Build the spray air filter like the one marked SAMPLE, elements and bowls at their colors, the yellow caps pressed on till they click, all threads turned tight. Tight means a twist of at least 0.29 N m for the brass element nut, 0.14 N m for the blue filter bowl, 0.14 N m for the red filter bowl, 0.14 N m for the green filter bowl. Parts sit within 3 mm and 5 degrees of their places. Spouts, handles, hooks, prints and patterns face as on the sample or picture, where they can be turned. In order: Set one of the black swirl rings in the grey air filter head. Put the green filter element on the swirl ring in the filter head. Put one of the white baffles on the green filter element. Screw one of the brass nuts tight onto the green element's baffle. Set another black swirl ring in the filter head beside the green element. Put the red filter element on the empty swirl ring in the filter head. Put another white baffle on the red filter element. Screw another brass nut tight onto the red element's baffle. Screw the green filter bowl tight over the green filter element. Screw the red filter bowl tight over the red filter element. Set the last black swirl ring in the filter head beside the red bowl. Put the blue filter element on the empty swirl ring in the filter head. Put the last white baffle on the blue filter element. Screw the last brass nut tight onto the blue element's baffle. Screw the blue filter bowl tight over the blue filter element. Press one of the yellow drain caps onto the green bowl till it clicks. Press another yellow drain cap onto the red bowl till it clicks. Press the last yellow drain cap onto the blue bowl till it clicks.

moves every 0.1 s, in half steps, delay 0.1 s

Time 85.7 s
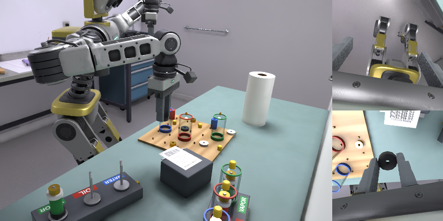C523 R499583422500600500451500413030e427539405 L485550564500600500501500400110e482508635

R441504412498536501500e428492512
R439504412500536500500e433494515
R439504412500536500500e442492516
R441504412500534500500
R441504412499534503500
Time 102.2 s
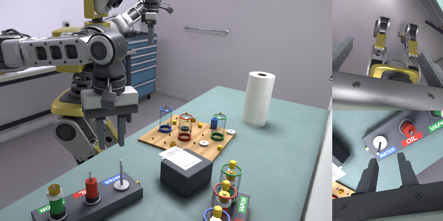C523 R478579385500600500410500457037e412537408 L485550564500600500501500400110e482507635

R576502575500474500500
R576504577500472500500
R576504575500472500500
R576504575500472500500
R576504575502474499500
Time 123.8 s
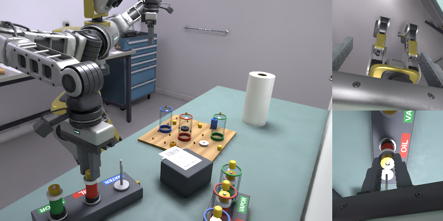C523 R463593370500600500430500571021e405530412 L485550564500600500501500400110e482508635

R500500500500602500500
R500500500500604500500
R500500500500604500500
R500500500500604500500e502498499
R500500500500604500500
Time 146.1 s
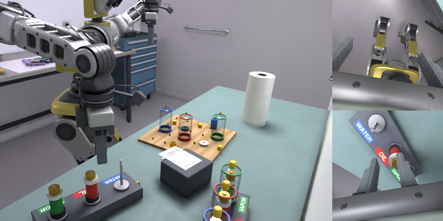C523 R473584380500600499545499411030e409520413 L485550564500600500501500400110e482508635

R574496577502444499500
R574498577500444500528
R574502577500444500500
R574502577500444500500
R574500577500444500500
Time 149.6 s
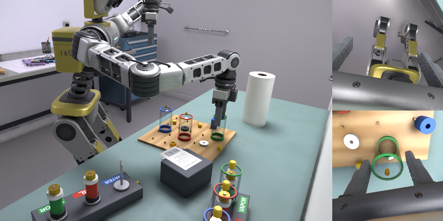C523 R552601462500600500540500592058e489555430 L485550564500600500501500400110e482508635

hold
R500500500
hold
hold
R499474498500490500500
R494446495500478500500
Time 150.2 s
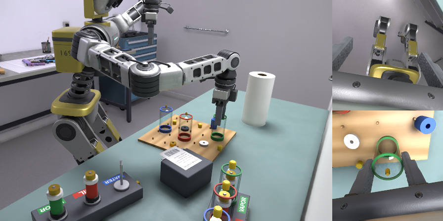C523 R552599462500600500537500593046e489554429 L485550564500600500501500400110e482508635

R482424483502468499500
R464418465500460500500
R447428445500458500500e454466454
R436448434500458500500e437468444
R427466426501458502500e426476444
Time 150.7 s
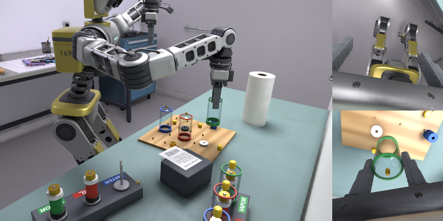C523 R541580451501600500502500600046e479545419 L485550564500600500501500400110e482508635

R426478425501456502500
R426486423501456502500
R424488423500458500500
R424490423500458500500
R424490423498456501500
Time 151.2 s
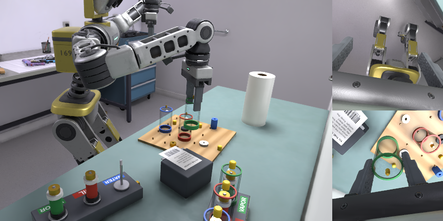C523 R520575430501600500462500592046e455543407 L485550564500600500501500400110e482508635

R424490423498456501500
R424490423501458502500
R424490423501458502500
R425490421500456500500
R424490423500456500500
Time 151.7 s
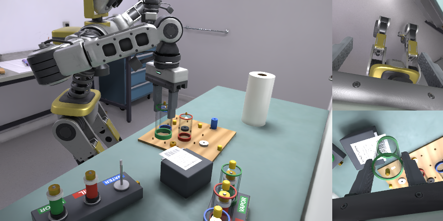C523 R499573408500600500428500569046e430540405 L485550564500600500501500400110e482508635

R424490423500456500500
R424490423498456501500e429484514
R423492421498456501500e434466518
R426490423500456500500e440452523
R426488423500456500500e451450524
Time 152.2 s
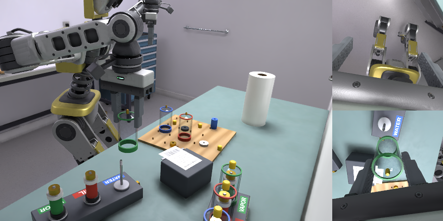C523 R477570387500600501406500534046e411533409 L485550564500600500501500400110e482508635

R424488423498456501500e462462520
R424492423498458501500e471480515
R426496423500456500500
R426500425500456500500
R436506434498456501500
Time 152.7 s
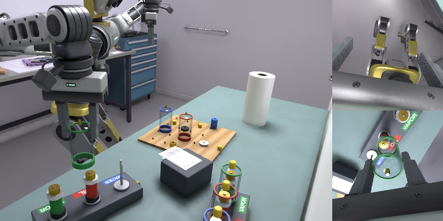C523 R456568365501600501400501494046e404528413 L485550564500600500501500400110e482508635

R448512449498458501500
R470514470499468503500
R487516485499480503500
R496512495500490500500
R499506498
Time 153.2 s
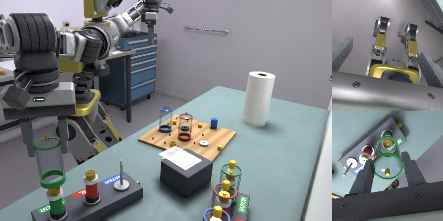C523 R448572358500600500405500469046e403529413 L485550564500600500501500400110e482508635

hold
hold
R501500502
hold
R500504500500496500500
R500510500500488500500
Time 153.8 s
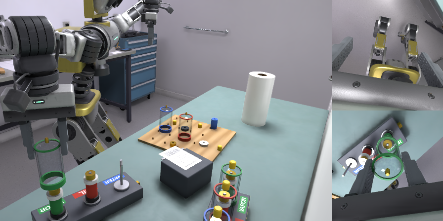C523 R448573358500600500405500469046e403529413 L485550564500600500501500400110e482508635

R500528500500482500500
R500550500500480500500
R500566500500482500500
R500572500500482500500e494524500
R500562500500484500500
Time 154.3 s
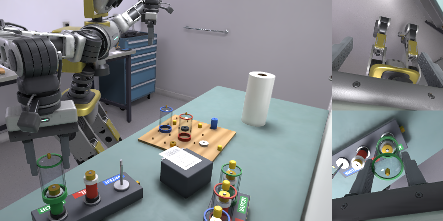C523 R448585358500600500412500453046e402533413 L485550564500600500501500400110e482508635

R501540502
R501520502
R500512500
hold
R500502500
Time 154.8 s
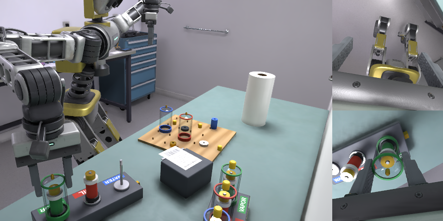C523 R448594358500600500414500449046e402534413 L485550564500600500501500400110e482508635

hold
hold
R500502500500544500500
R500502500500588500500
R500502500500602500500e500498500
R500502500500604500500
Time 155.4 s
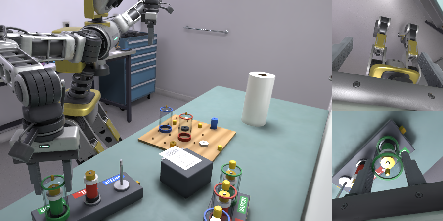C523 R448594358500600500400500498046e402534413 L485550564500600500501500400110e482508635

R500502500500604500500
R500502500500604500500e502494499
R500502500500604500500
R500502500500602500500
R500502500500602500500e502496499
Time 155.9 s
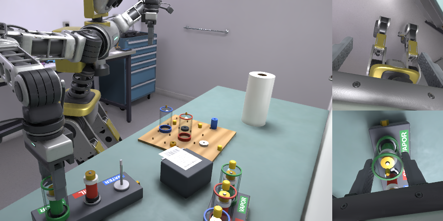C523 R448594358500600500443500582046e403531413 L485550564500600500501500400110e482508635

R500502500500604500500
R500502500500604500500
R500500500500602500500e502494499
R500500500500602500500
R500500500500604500500
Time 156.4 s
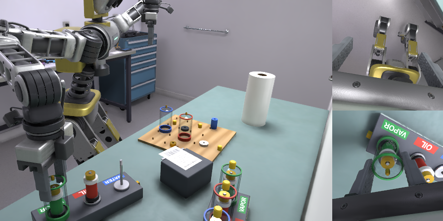C523 R448594358500600500537500593046e403530413 L485550564500600500501500400110e482508635

R500500500500604500500
R500500500500602500500e501494502
R500500500500602500500
R500500500500604500500
R500500500500604500500
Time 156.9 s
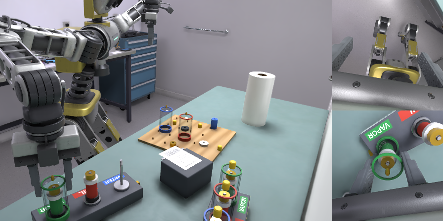C523 R448594358500600500598500521046e404527413 L485550564500600500501500400110e482508635

R500500500500602500500e501494502
R500500500500602500500
R500500500500602500500
R500500500500602500500
R500500500500604500500e504490501
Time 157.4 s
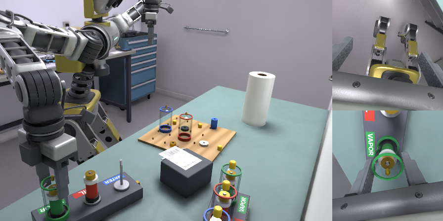C523 R448594358500600500572500431046e405523413 L485550564500600500501500400110e482508635

R500500500500604500500
R500500500500602500500
R500500500500602500500
R500500500500604500500e507488502
R500500500500604500500
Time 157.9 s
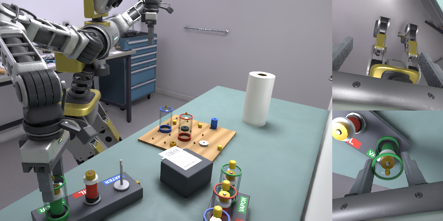C523 R448594358500600500482500402046e407520414 L485550564500600500501500400110e482508635

R500500500500596500500
R500500500500558500500
R500500500500520500500
hold
hold
